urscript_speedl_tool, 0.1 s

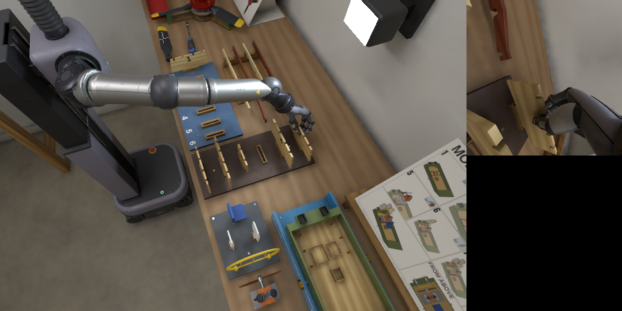R 193 773 507, 13 88 -45, 93 4 35, 1, tips 14 33 104, 19 48 104, 3 46 102, -10 55 102. Base. Camera 843, -3 88 47, 100 4 0

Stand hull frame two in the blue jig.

speedl(in_tool([-0.047, -0.006, -0.115, 0.00, 0.00, 0.00]), a=5)
rq_move(254)
set_thumb([0.000, 0.000, 0.000])
set_index([0.000, 0.000, 0.000])
set_middle([0.000, 0.000, 0.000])
set_ring([0.000, 0.000, 0.000])
set_base([0.000, 0.000, 0.00])
